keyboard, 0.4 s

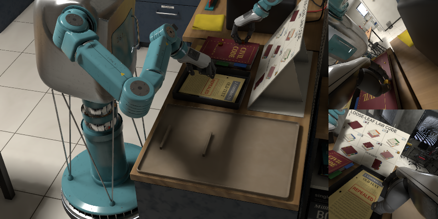R 76 1041 1470, 12 94 31, 93 0 -36, 37, tips 15 11 124, 15 82 126, 6 43 74. L 256 1097 1775, 0 100 -1, 100 0 -2, 10, tips 17 -35 124, 24 -60 125, 7 -59 124. Base. Camera 1143, -3 63 78, 100 5 0

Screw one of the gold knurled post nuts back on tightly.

R> x1 L> w1 e4 x1 thumb 1 13 3 index 1 -6 2 middle 0 -6 2
